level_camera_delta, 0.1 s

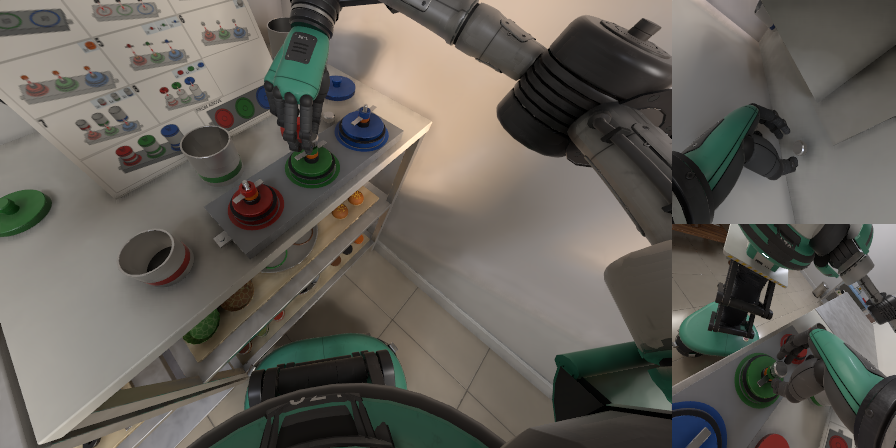R -37 258 316, -3 100 -7, -32 -8 -94, 31, tips 15 24 124, 24 70 126, 7 70 125, -10 41 66, -21 39 60. L -557 304 429, -16 98 14, -61 1 -79, 38, tips 15 -20 124, 23 -73 125, 6 -73 125, -10 -40 66, -22 -39 60. Base. Camera 352, 3 87 49, 100 -4 0

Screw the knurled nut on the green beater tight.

R501499500501488499499t499500500i500499500m500500500r500500499l500500500 L500499500500500500501t500500500i500500500m500499500r501500500l500501500 B500500500
